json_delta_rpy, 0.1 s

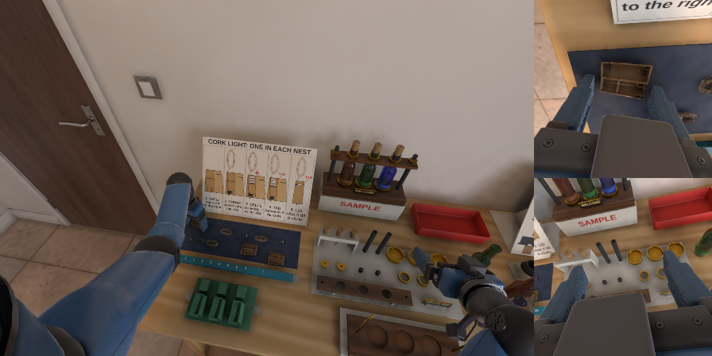R 453 -328 303, 82 0 -57, 0 -100 0, 94. L 607 382 19, -1 -4 -100, -23 -97 4, 68. Base. Camera 109 15 866, 67 12 -73, 18 -98 0

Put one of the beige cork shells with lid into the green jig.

{"left": {"position": {"x": 0.5, "y": 0.4, "z": -0.3}, "grip": 0.53}}
